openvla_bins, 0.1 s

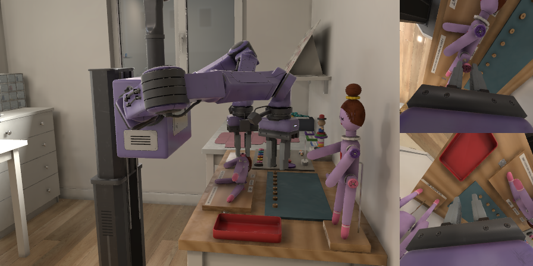R 209 82 999, 2 98 19, -72 -12 69, 27. L 141 64 1225, 3 98 19, 100 -4 7, 21. Base. Camera 438, -2 -98 -19

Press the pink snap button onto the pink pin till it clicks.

128 128 128 128 128 128 74 128 128 128 128 128 128 1 128 128 128
